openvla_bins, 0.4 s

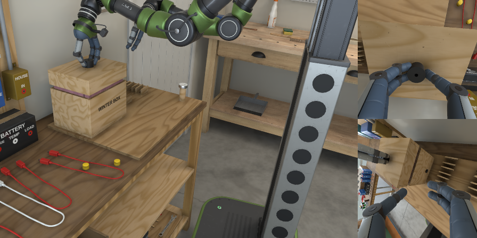R -193 -302 1334, -41 90 -13, -8 10 99, 41, tips 0 -30 145, 12 29 147, -12 29 146. L -321 -203 1177, -5 88 48, -45 41 -80, 23, tips 0 21 144, 12 -20 146, -12 -19 145. Base. Camera 642, 7 -88 -47

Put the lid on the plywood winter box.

128 128 128 128 128 128 84 128 128 128 128 128 128 128 128 128 127 137 133 128 128 128 17 128 128 128 128 128 128 128 128 128 128 128 128
